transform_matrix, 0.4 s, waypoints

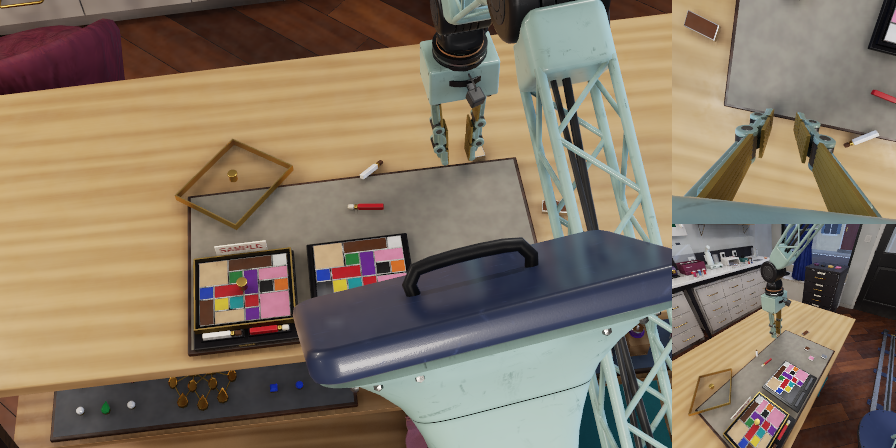R 913 92 864, -2 1 -100, -8 100 1, 36. Base. Camera -291 300 2301, 60 1 -80, -9 -99 -8
matrix: -0.997 -0.080 -0.016 0.913 -0.080 0.997 0.009 0.092 0.015 0.011 -1.000 0.864; gripper: 0.036
base: 0.000 0.000 0.000

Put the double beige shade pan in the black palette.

matrix: -0.995 -0.099 0.000 0.957 -0.099 0.995 0.001 0.049 0.000 0.001 -1.000 0.844
